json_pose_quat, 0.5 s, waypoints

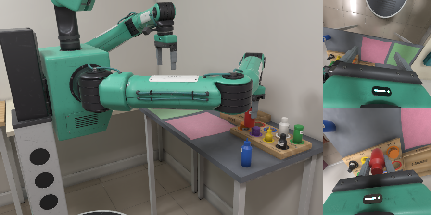R 667 -290 123, 0 0 -100, 17 99 0, 41. L 422 -47 317, 0 0 -100, 0 100 0, 110. Base. Camera -132 -1101 546, 42 84 -33, 89 -46 -5
{"right": {"position": [0.667, -0.290, 0.123], "rotation": [0.002, -0.085, -0.996, 0.002], "gripper": 0.041}, "left": {"position": [0.422, -0.047, 0.317], "rotation": [0.000, 0.000, -1.000, -0.001], "gripper": 0.110}, "base": [0.000, 0.000, 0.000]}

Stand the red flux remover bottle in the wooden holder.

{"right": {"position": [0.768, -0.236, 0.113], "rotation": [-0.001, -0.085, -0.996, 0.003], "gripper": 0.030}, "left": {"position": [0.421, -0.047, 0.317], "rotation": [0.000, 0.000, -1.000, 0.000]}}
